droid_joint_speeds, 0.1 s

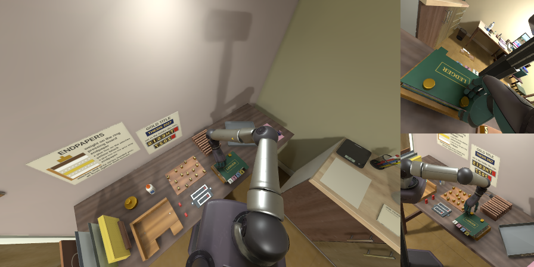R joints 4 90 49 71 116 -87 14, 468 128 83, 0 0 -100, -73 -68 0, 39, tips 15 21 124, 21 75 126, 4 73 126, -12 71 122, -27 72 109. Torso joints 894. Base. Camera 17 171 972, 60 14 -79, 22 -97 0

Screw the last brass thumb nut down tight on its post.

[0.00, 0.00, 0.00, 0.00, 0.00, 0.00, 0.00, 0.61, 0.000, 0.000, 0.000, 0.000, 0.000, 0.000, 0.000, 0.000, 0.000, 0.000, 0.000, 0.000, 0.000, 0.000, 0.000, 0.000, 0.000, 0.000, 0.00]
